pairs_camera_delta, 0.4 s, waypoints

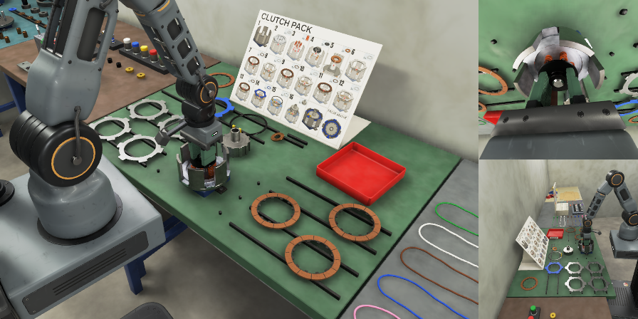R -90 -11 1016, 1 78 62, -73 -42 54, 29. Base. Camera 703, -1 -78 -62

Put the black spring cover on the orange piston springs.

position x=+0 y=+8 z=+6 grip=-10 | base forward=+0 left=+0 turn_left=+0.0
